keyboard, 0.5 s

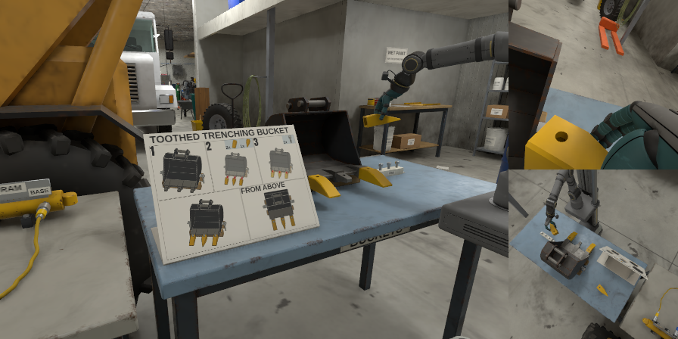R 469 116 1127, -28 96 -10, 3 11 99, 36, tips 12 14 105, 17 64 105, 3 63 106. Base. Camera 378, 0 27 96, 100 0 0

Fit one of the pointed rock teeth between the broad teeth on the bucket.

> a55 r5 s81 i5 e18 j2 x15
